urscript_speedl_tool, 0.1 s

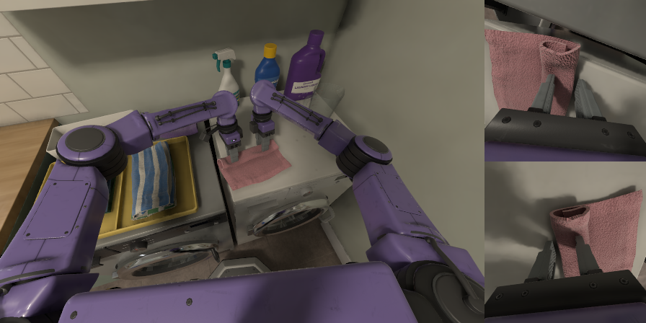R 82 539 461, 8 98 -17, 41 -19 -89, 35. L -38 539 407, 8 98 -17, -41 19 89, 35. Base. Head -5 55. Camera 560, 0 82 57, 100 0 0

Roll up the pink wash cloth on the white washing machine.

speedl(in_tool([-0.008, 0.007, 0.000, -0.12, 0.04, 0.01]), a=5) # right
rq_move(173) # right
speedl(in_tool([0.004, -0.018, 0.000, 0.09, 0.01, 0.00]), a=5) # left
rq_move(173) # left
set_base([0.000, 0.000, 0.00])
set_head([0.00, 0.00])
